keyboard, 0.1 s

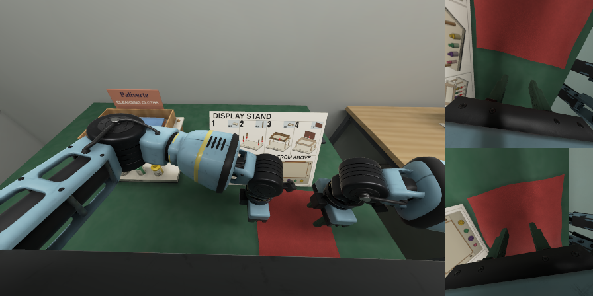R 287 480 157, 0 100 0, -6 0 -100, 45. L 90 480 169, -1 100 0, -6 0 -100, 44. Base. Camera 1370, 0 74 67, 100 0 0

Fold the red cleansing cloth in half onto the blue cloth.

B -1 -11 0.0
